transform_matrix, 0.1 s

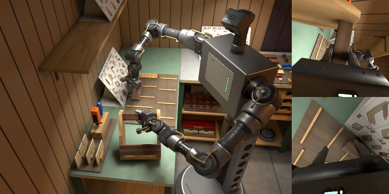R 448 -491 137, 13 -5 -99, 40 -91 10, 82. L 526 -148 246, 29 -91 -28, -13 -33 93, 42. Base. Camera 822 851 1264, -25 -72 -65, -93 36 -3
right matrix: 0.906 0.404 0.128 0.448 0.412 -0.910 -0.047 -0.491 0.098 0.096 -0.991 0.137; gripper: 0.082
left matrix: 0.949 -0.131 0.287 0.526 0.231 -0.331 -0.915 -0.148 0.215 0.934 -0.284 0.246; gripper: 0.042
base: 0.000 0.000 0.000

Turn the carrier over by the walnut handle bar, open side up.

right matrix: 0.819 0.567 0.092 0.415 0.571 -0.821 -0.025 -0.536 0.061 0.073 -0.995 0.125
left matrix: 0.957 -0.078 0.279 0.540 0.260 -0.191 -0.946 -0.109 0.127 0.978 -0.163 0.247; gripper: 0.032
